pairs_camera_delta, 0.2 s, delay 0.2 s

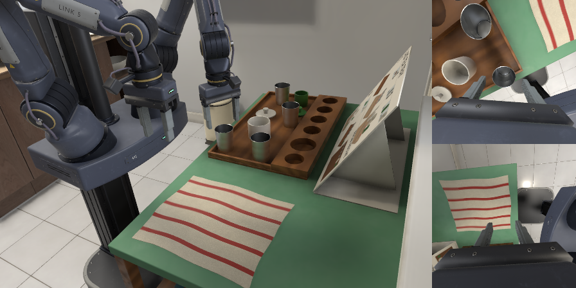R -128 -25 755, 10 85 51, -86 -18 47, 49. L 20 -71 1014, 10 85 51, -90 30 -32, 80. Base. Camera 571, -10 -85 -51

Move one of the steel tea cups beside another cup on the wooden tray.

R: position x=+0 y=+0 z=+0 | L: position x=+1 y=+7 z=+4 | base forward=+0 left=+0 turn_left=+0.0
